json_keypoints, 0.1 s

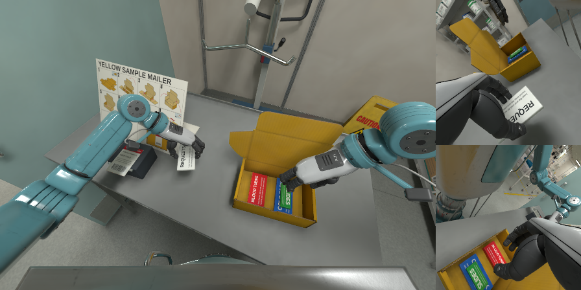R 295 -210 1058, 10 -10 -99, -1 99 -10, 39, tips 15 20 124, 21 74 126, 4 74 125. L 442 103 978, 0 -1 -100, -5 100 -1, 54, tips 16 -11 124, 21 -80 125, 4 -80 125. Base. Head 0 52. Camera 115 -1 1452, 61 0 -79, 0 -100 0
{"right": {"points": [281.9, -197.6, 1176.5, 294.9, -239.0, 1060.8, 294.1, -180.3, 1054.8], "thumb": [15.1, 20.0, 124.3], "index": [21.5, 74.1, 125.6], "middle": [3.8, 73.9, 125.4]}, "left": {"points": [442.2, 104.1, 1097.6, 439.9, 139.9, 977.1, 443.4, 65.5, 978.0], "thumb": [15.8, -10.6, 124.4], "index": [20.9, -80.0, 125.3], "middle": [3.8, -80.2, 125.2]}, "base": [0.0, 0.0, 0.000], "head": [-0.001, 0.909]}

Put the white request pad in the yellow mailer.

{"right": {"points": [281.3, -196.7, 1177.1, 294.3, -238.2, 1061.4, 293.5, -179.6, 1055.3], "thumb": [15.2, 20.4, 124.4], "index": [21.5, 74.1, 125.5], "middle": [3.9, 73.4, 125.4]}, "left": {"points": [441.5, 105.1, 1097.9, 439.8, 133.1, 977.5, 442.6, 74.0, 978.3], "thumb": [16.2, -16.8, 124.3], "index": [20.9, -76.5, 125.0], "middle": [3.8, -77.6, 124.7]}, "base": [-42.2, -35.5, -0.112]}
